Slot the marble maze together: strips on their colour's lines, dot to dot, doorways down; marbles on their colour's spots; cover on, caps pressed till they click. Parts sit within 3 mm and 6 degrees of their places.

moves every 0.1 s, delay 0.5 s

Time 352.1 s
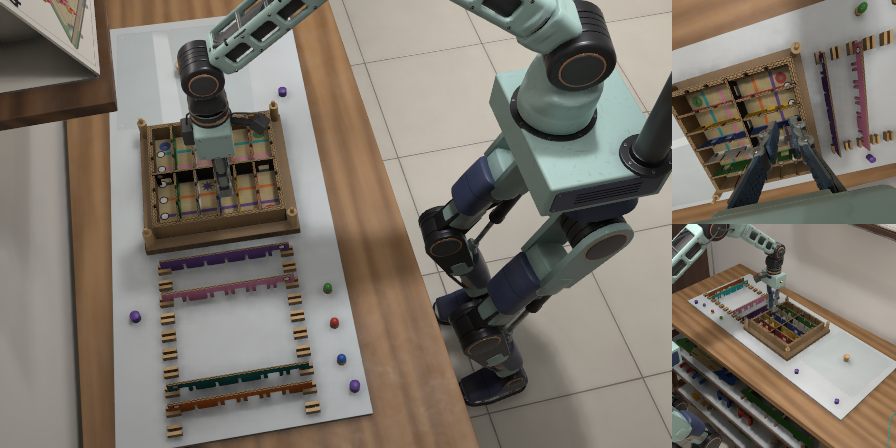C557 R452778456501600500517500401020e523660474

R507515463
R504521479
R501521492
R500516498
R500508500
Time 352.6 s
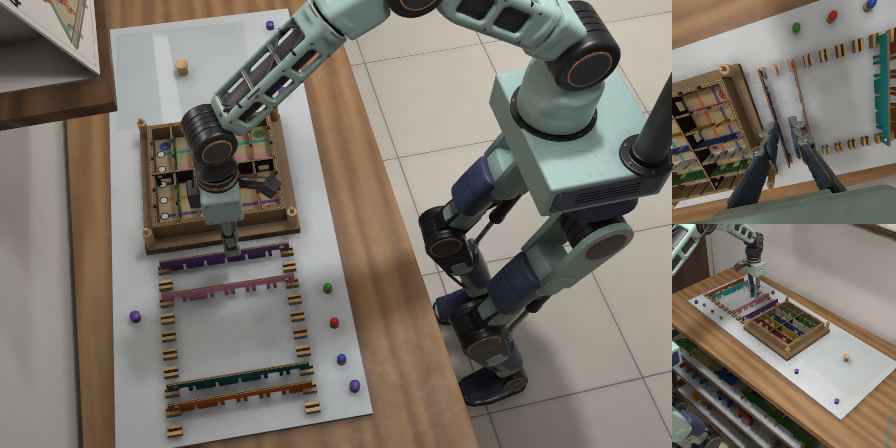C557 R457779425501600501517501401020e524661458

R500503500
hold
hold
hold
R501508501
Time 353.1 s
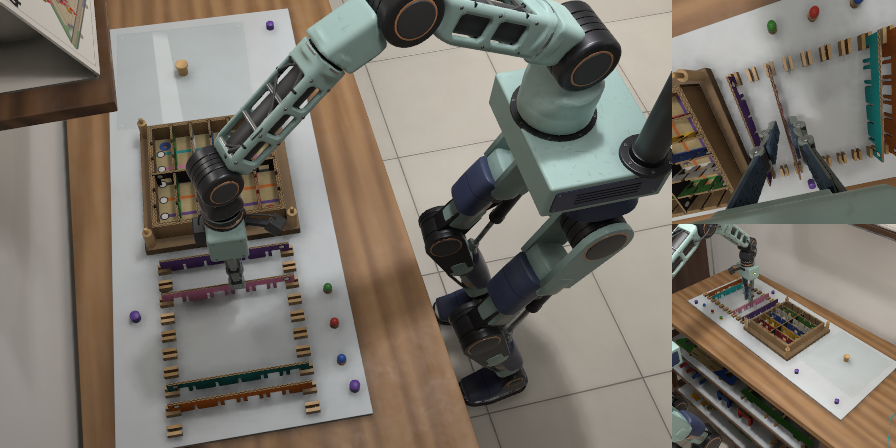C557 R458788417501600501517500401020e522667451

R501517501500499501500
R501519501
R500515500500500500480
R500509500
hold
hold
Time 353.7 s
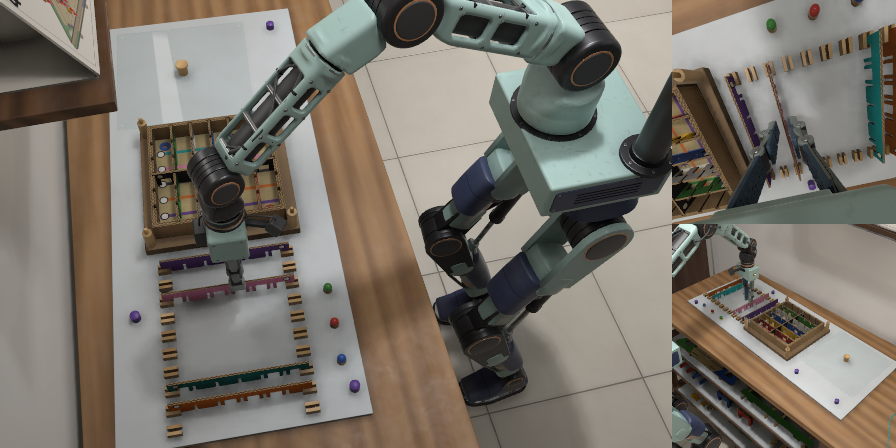C557 R459790417500600500517500401020e522668451

hold
hold
hold
hold
hold
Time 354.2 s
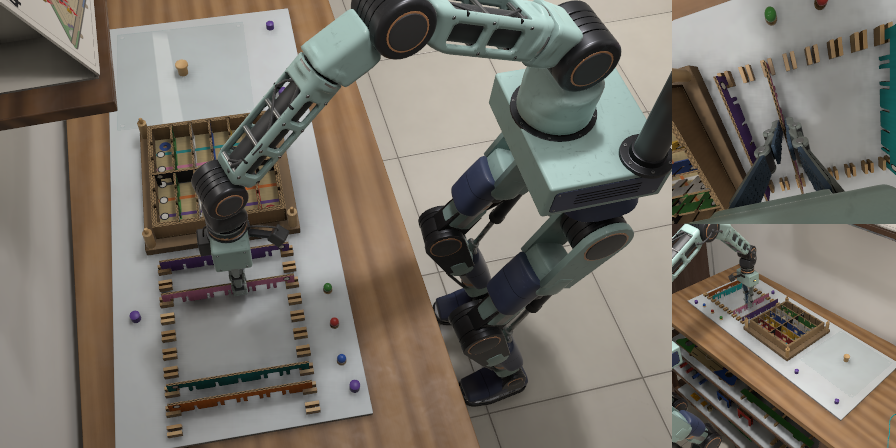C557 R459796417500600500517500402004e520672450

hold
R500498500
R500486500
R500472500
R500462501
R499460502500503500500
R497464508500511500500
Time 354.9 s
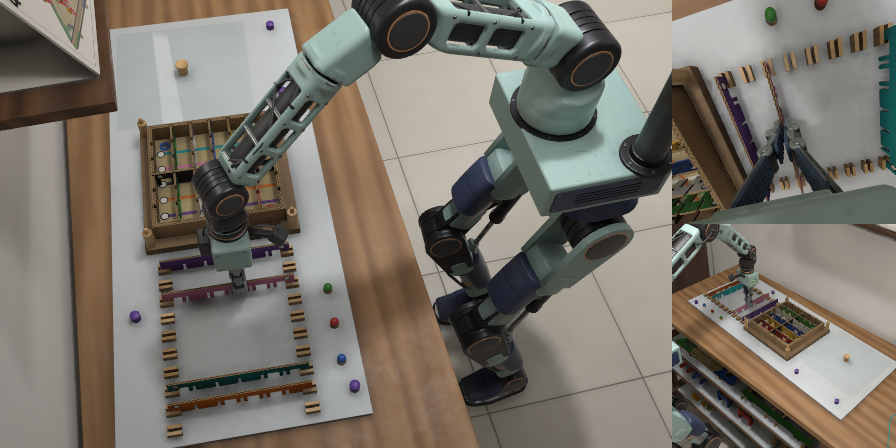C557 R459796417500600500517500402003e520672450

R495472516500521500500
R493485522500528499500
R492496524499531499500
R491500525500532500500
R491499526500533500500
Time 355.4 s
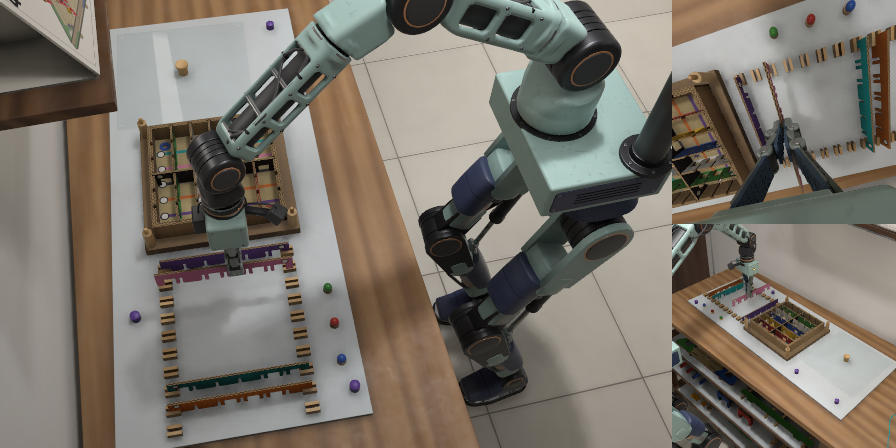C557 R458779418499600500514500401003e525663452

R492500525500533500500
R492501526500533500500
R492500526500533501500e498500506
R492500525500533501500
R492500525500533500500
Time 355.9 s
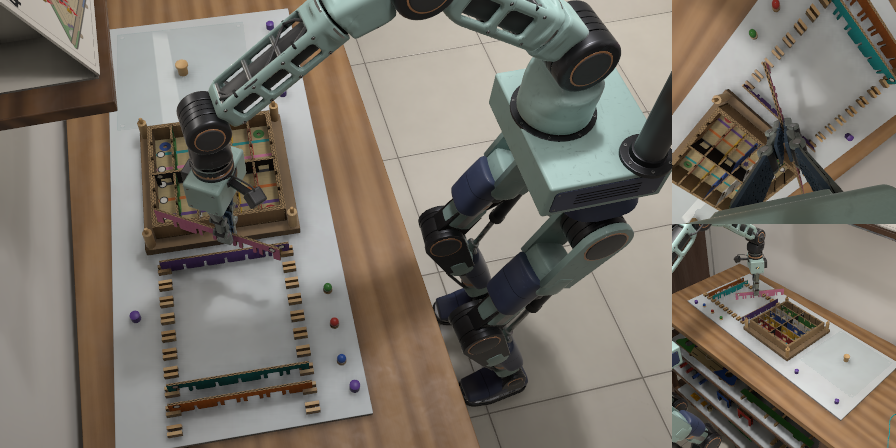C557 R455773430500600500459500409003e527659454

R492500525500533500500
R491500525500532500500
R491499526500533500500
R492500526500533500500
R492500525500533500500
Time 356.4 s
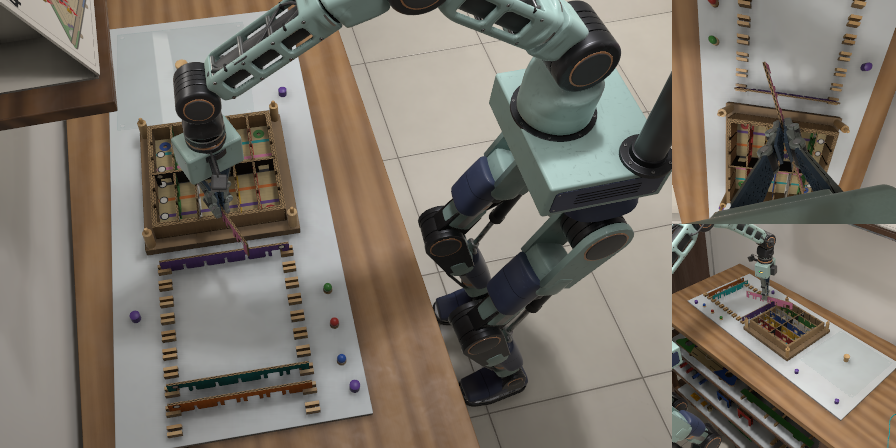C557 R450774444500600500413500451003e526659457

R492500525500533501500
R492500525500533501500
R492500524500532500500
R492500525500532500500
R491500525500532500500
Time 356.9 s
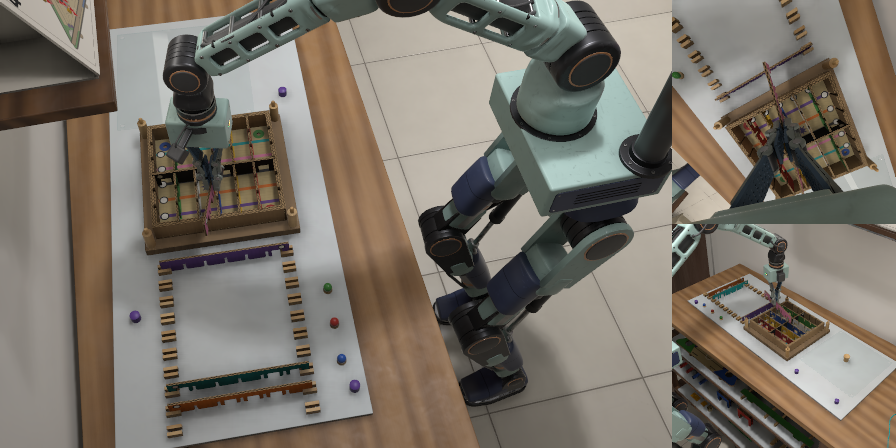C557 R446774458500600500401500512003e524661458

R492500526500533500500
R492500526500533501500
R493501523500531501500
R493504520500526500500
R494510516500520500500
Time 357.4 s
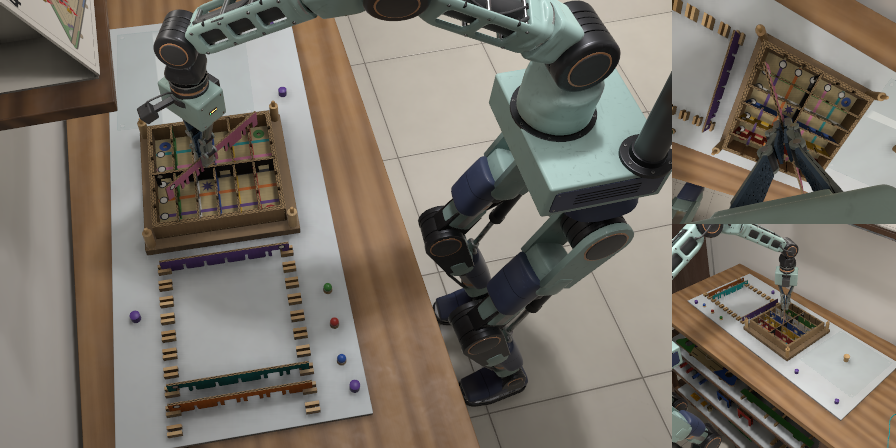C557 R441773472500600500426500568003e521665460

R496514510500513500500
R499515503
R500510500500501501500
R500505500
hold
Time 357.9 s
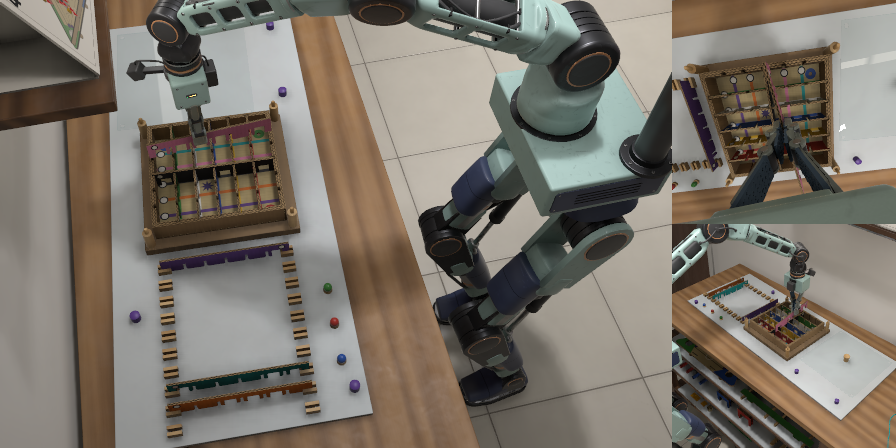C557 R437775485500600500474500597003e517671464

hold
hold
R500500500500501499500
R500501501500501498500
R500503502500501497500
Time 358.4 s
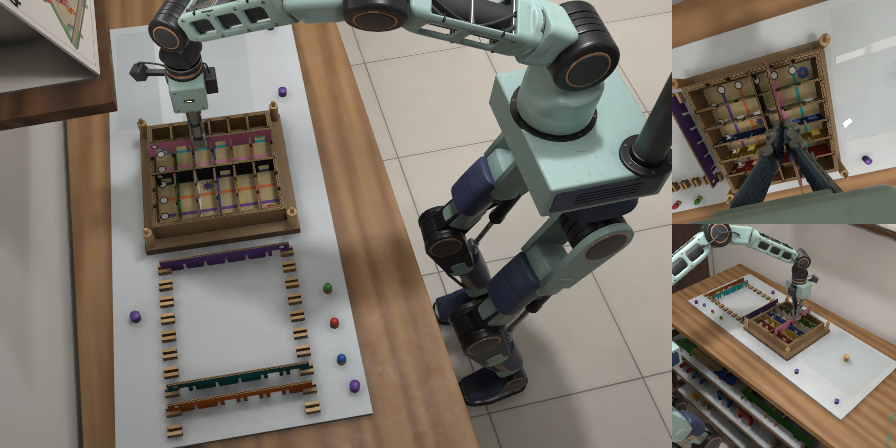C557 R437780486499600500482500598003e515674464

R500503501
R499503500500500499500
R500504500
R500504500
R499502500
R499501499
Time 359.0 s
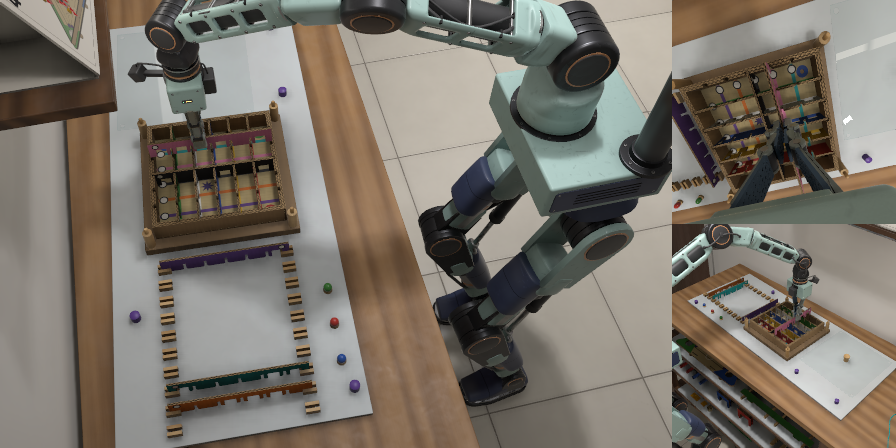C557 R437781487502600500483500599003e514677465

R499502499
R500504500
R501505500500500501500
R501505500
R500504500499500502500
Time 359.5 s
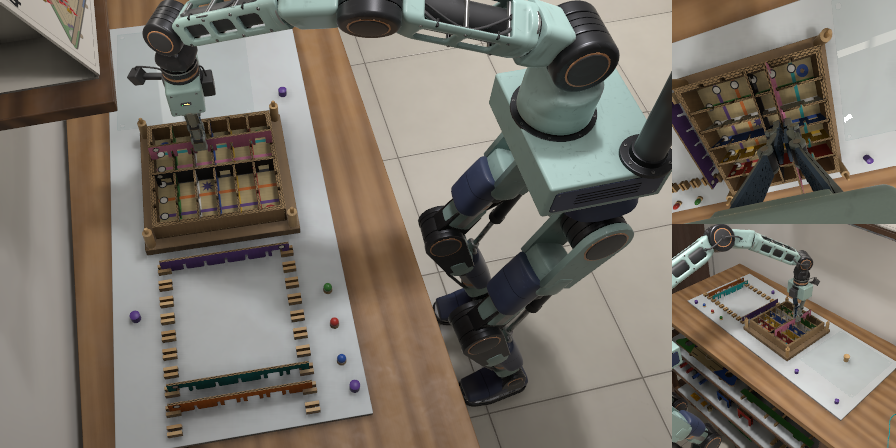C557 R437782487503600500483500599003e513679466

R501505500
R501505500
R500505500
R500506500
R500506500
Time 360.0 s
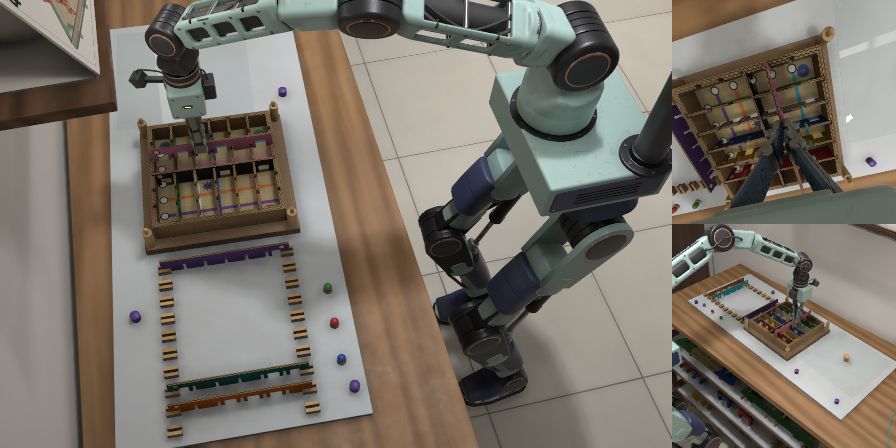C557 R437784487502600500483500599003e513679465

R500506500
R500506500
R500505500
R500505500
R500506500
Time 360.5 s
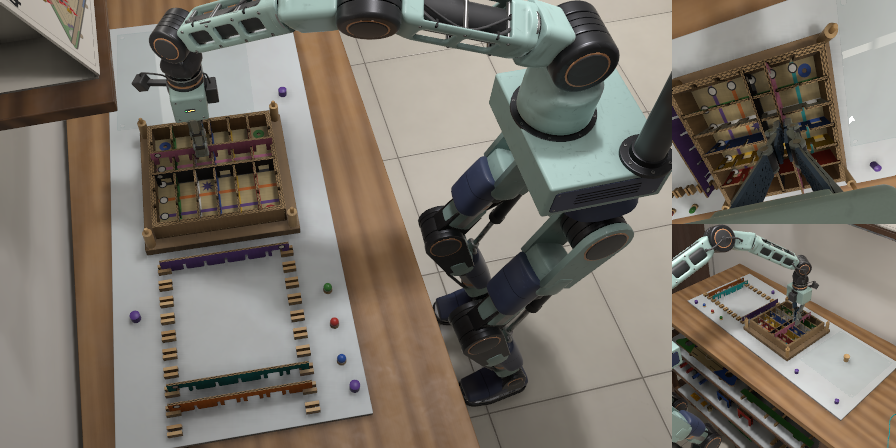C557 R437787487501600499483501599003e513679466

R500506500
hold
hold
R500501500500500500510
hold
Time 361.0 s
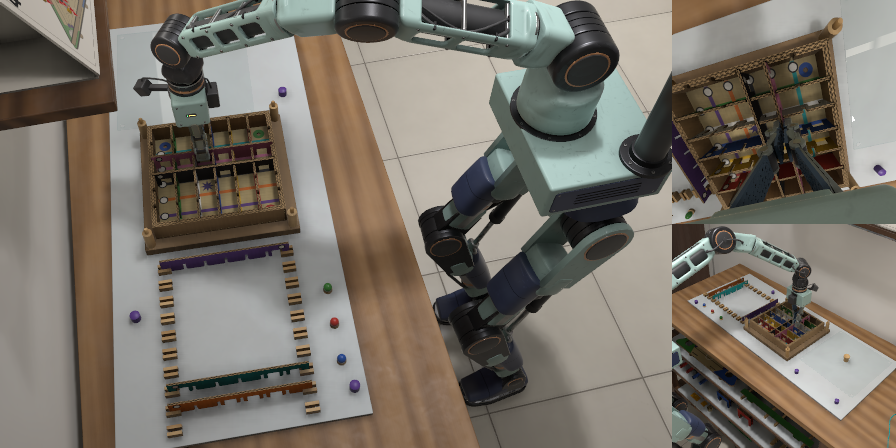C557 R437790487501600499483501599003e512681466

hold
hold
hold
R499500500
R499498500
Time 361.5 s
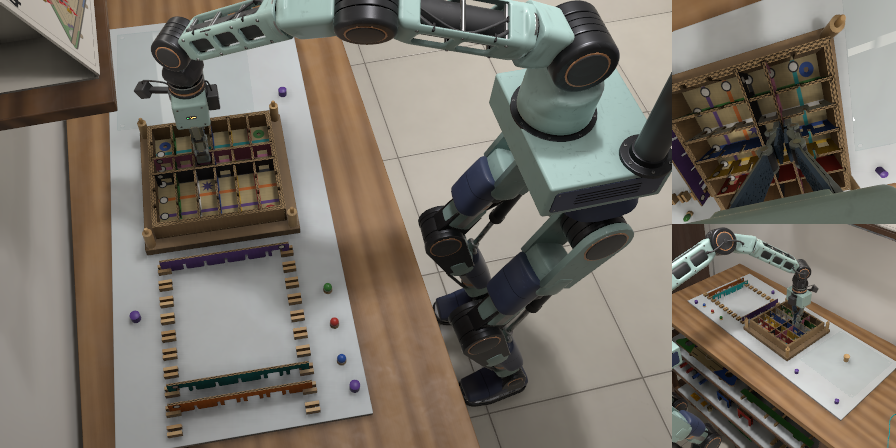C557 R437791487501600499483501599006e512682466

R500486500
R501472498500499500504
R504468488500492501500
R507473477500483500500
R509484466501474500500
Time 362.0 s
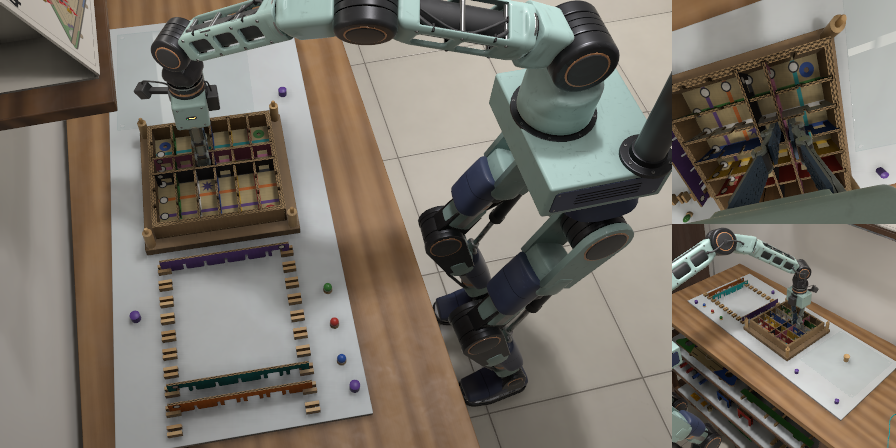C557 R437792487501600499483501599016e512682466

R511495458501468500500
R512500454501466500500
R512500455500466500500
R512500455500466499500
R512500454500465499500
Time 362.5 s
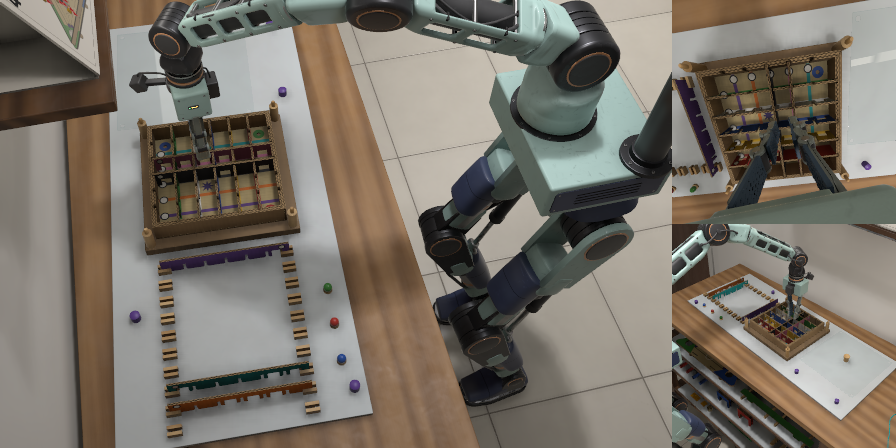C557 R439778480501600500466501594020e516673463

R512500454500466500500
R512500455500466500500
R512500455500466500500
R512500455500466500500
R512500456500467500500
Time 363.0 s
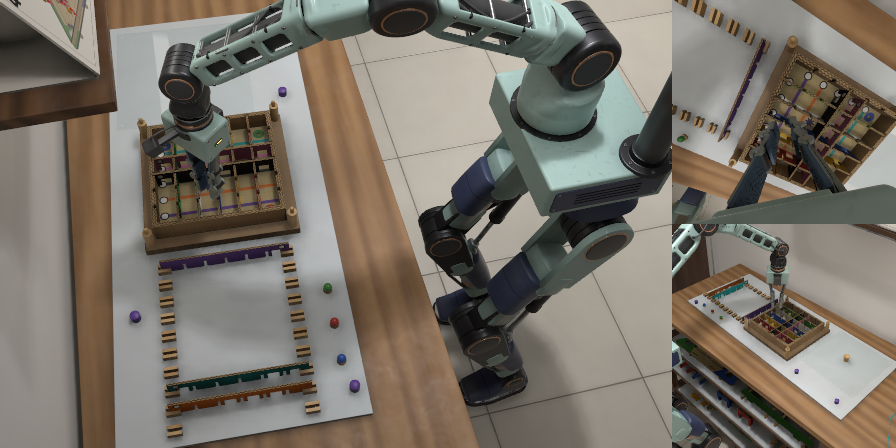C557 R445778455500600501416500554020e522666454

R511500454500466500500
R511500455500466500500
R512500455500466500500
R513500454500466500500
R512500454499466500500
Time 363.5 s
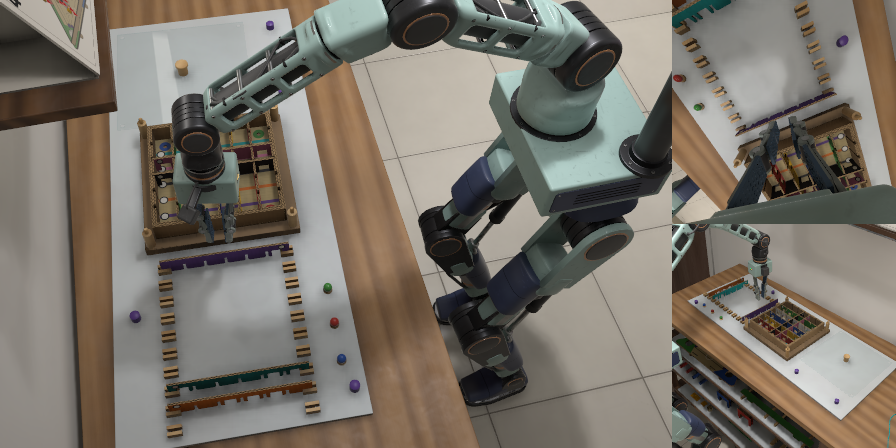C557 R451778430500600501400500491020e526664446

R512500455499466500500
R511500456500466500500
R512500454500466500500
R512500455500467500500
R512500456500467500500
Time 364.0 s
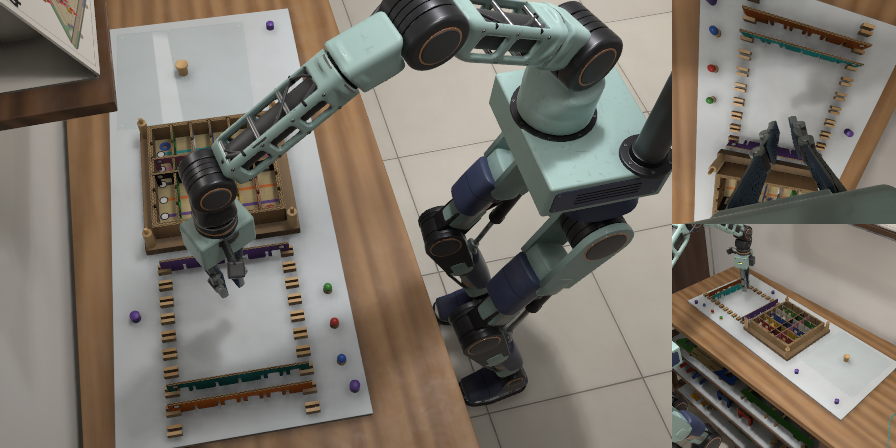C557 R458778405499600501427500432020e529666439

R511502458500468500500
R508512468500476500500
R506521477500483500500
R502522489499491500500
R501518496
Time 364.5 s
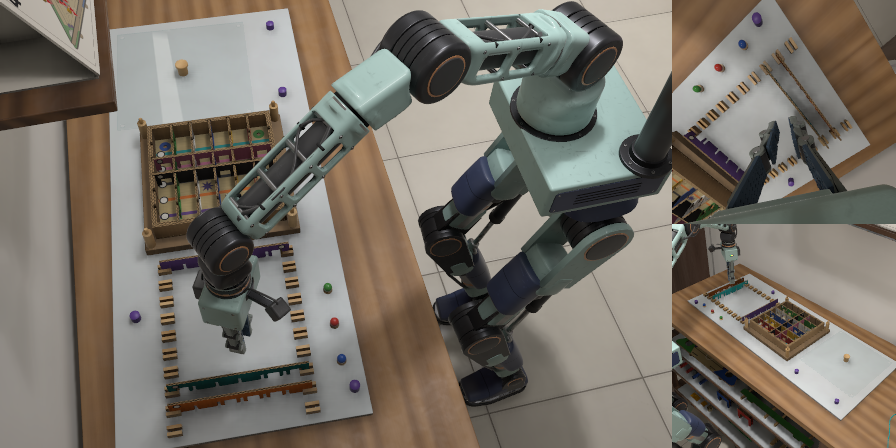C557 R464778380500600500483500401020e529673431

R499511500
R500506500
hold
hold
hold
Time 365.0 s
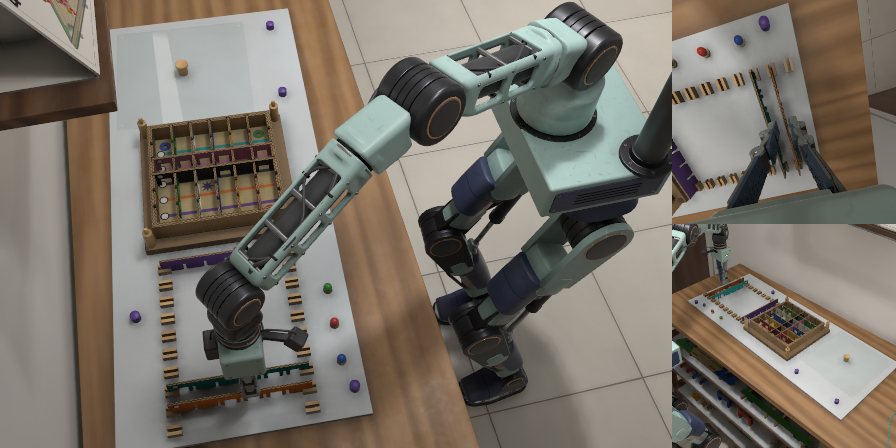C557 R467787367500600500517500402020e528686423

hold
R500509500501500500500
R500518500
R500521500
R500517500500500500480
R500509500
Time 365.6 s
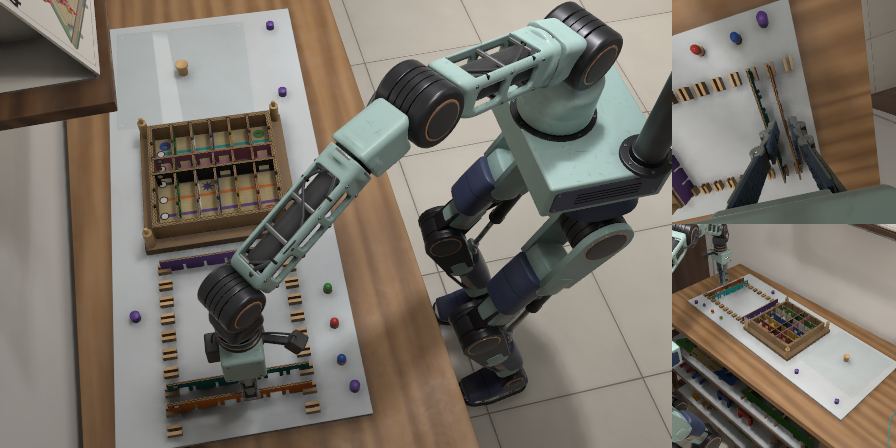C557 R467788367500600499517499401020e528687423

R500504500
hold
hold
hold
hold
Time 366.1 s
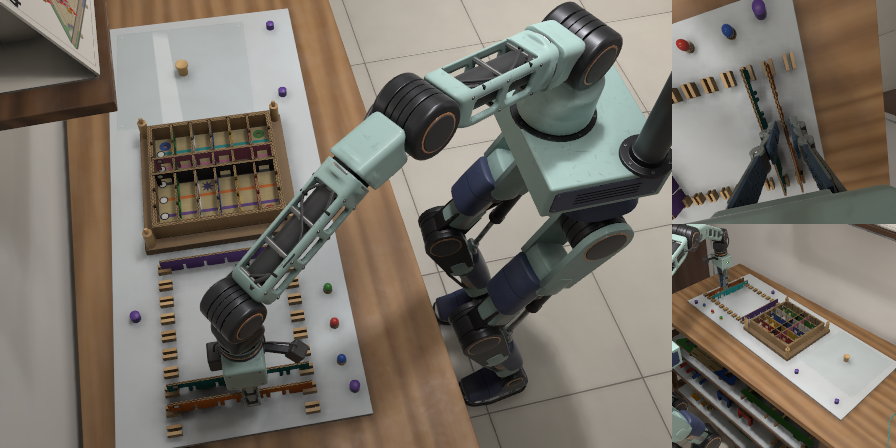C557 R467796367500600500517500401020e527692422

hold
hold
hold
R500497500
R500486500
